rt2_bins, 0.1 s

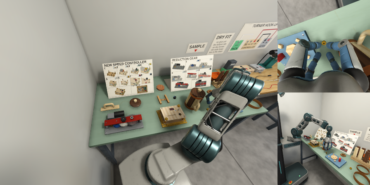R 260 -567 74, 0 0 -100, 96 30 0, 31, tips 0 -25 158, 25 0 157, 0 25 158, -26 0 158. Base. Camera 15 133 698, 65 -26 -71, -37 -93 0

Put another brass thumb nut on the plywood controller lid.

0 128 128 120 128 128 128 205 128 128 128 128 128 128 128 128 128 128 128 128 128 128 128
